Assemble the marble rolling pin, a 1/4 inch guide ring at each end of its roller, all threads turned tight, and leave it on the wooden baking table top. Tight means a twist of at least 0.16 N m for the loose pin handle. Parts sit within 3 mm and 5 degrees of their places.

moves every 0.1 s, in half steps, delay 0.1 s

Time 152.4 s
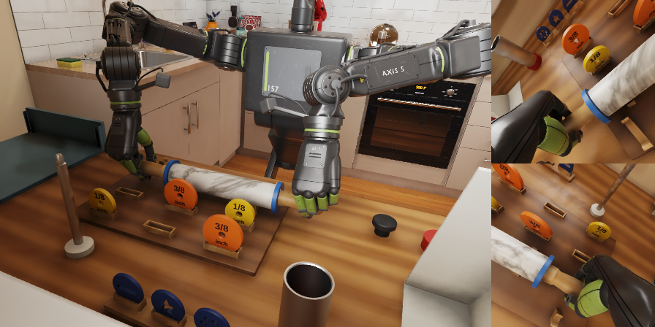C526 R450581411532587538469548418002t516537623i515563624m507546563r490541557l478541551e421513488 L532583381522595520535473590000t516464623i516445624m507454563r490458556l478458551e604513412

R497494499532500490500r499501499l500501500 L503494503464498514500
R497496499532500490500 L503492503464498514500e522496507
R498496501521502492500 L503492503476500509500e512496504
R499496503507502497500 L503492501489500504500
hold
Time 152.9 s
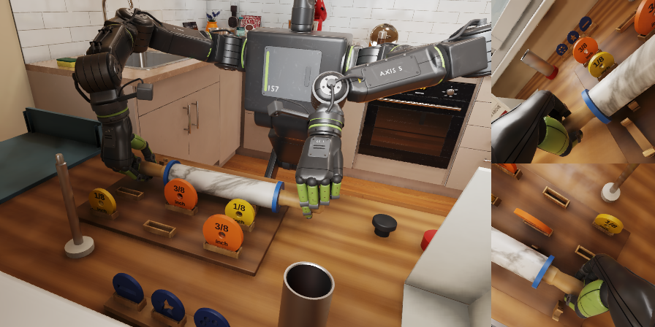C526 R450580412540571558474569433002t515538623i515563624m507546563r490542556l478542551e428516477 L532583380512599495536501593000t516464623i516446624m507455563r490458556l478458551e610512413

hold
R501494504500500500500t503520492i504480493 Lt502480492i504519492
R503494503t501505499i501495499 L503494501t500495499i501505499
R503494503494502502500t500498500i500501500m500500501 L503494501506500498500t500501500i500499500
R503494503487502505500t499497500i499503500m500501500 L503494501513500495500t500502500i500497500
R501494502478500509500t500491500i500504499m500500501r500500501l500500501 L501492502521500492500t500505499i500494499m500500501r500500501l500500501
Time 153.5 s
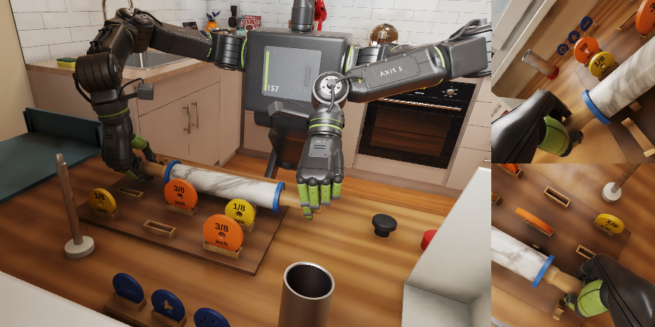C526 R451580412539572557474569432004t516537623i515566625m507546563r490542556l478542551e428516477 L533583380512599496535499594003t516467624i516443625m507455563r490458556l478458551e610512413

R500494504470500511500t500484501i500509500m500499505r500500503l501498503 L500494500530500489500t499514500i499485499m500502504r500500503l501502503
R500498506463500514500i500510500m500498507r500499503l501497504 L500496500539500485500t499515500i499484499m500503505r500501503l501503504
R500500504457500516500i500509500m500498507r500498506l500499504 L500500500547500482500t499510501i499487500m500500506r500502507l500501504
R501500504455500517500i500500499m500499505l500500503e475482557 L499502498547500484500t500502501i500497501m499500506r500501505l500500503
R504500505456502514500t500498500i500495500m500500504r500499504l500500503 L499502498546500485500t500498500i500502501m499500506r500500504l500500503
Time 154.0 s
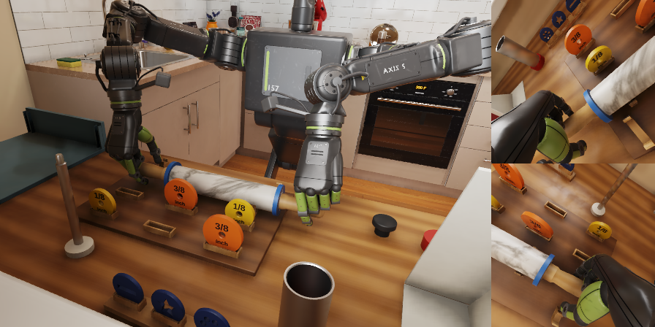C526 R450580411530589534468542415026t515521624i515580625m507544570r490541561l478539555e421512489 L533582381524594526533467589028t515483624i515423624m507457568r490459561l478460555e603512412

R504500505462500512500 L500500500539500485500r500500502
R502498506470500511500r500500502l501500502 L501500502532502488500m500500502r500500502l501500502e450512493
R501500504479500508500e486516520 L501500502522502491500
R503500503487500505500t500504500i500495500r500500501l501500501 L501500502515500494500t500496500i500505500l501501501
R501500502493500503500
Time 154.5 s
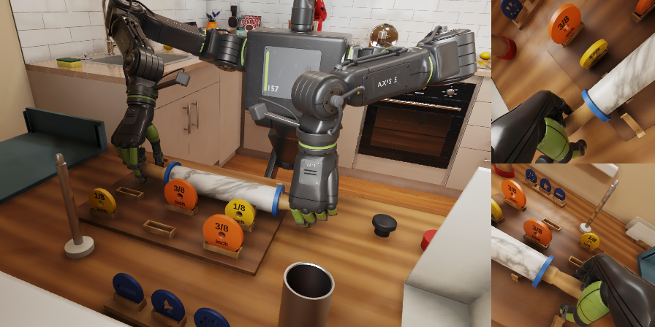C526 R450581410519598504465510407025t515519624i515575625m507544574r490540565l479540559e416511500 L533582381534577554528437572025t515481624i515425625m506457573r490460566l479460559e590516409

Rt500504500i500495500 Li500505500
Rt500504500i500501500 Lt500497500i500505500
Rt500504500i500501500 Lt500497500i500505500
Rt500504500 Lt500497500i500505500
Rt500504500 Lt500497500i500505500
